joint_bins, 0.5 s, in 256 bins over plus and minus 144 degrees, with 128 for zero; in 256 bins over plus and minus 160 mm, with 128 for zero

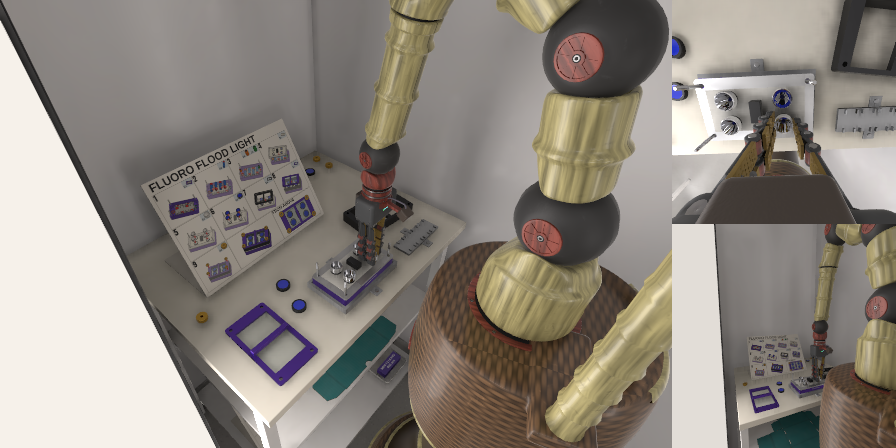R joints 28 11 39 119 0 12 -9, 351 -172 71, -1 0 -100, -33 -94 0, 28. Torso joints 342. Base. Camera 166 514 775, 29 -70 -66, -93 -38 0

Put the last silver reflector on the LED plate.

128 128 128 128 128 128 128 82 128 128 128 128
